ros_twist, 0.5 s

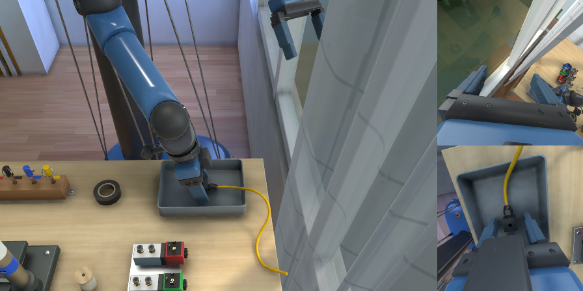R 399 -307 25, 21 14 -97, 55 -84 0, 58. L 508 -46 299, 64 -38 -67, -44 -89 9, 94. Camera 703 -743 743, -35 58 -73, 85 52 1

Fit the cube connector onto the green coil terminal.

right_twist: {linear: {x: 0.000, y: 0.002, z: -0.004}, angular: {x: 0.00, y: 0.00, z: -0.02}}
right_gripper: {position: 0.018}
left_twist: {linear: {x: 0.000, y: 0.000, z: 0.000}, angular: {x: 0.00, y: 0.00, z: 0.00}}
left_gripper: {position: 0.094}
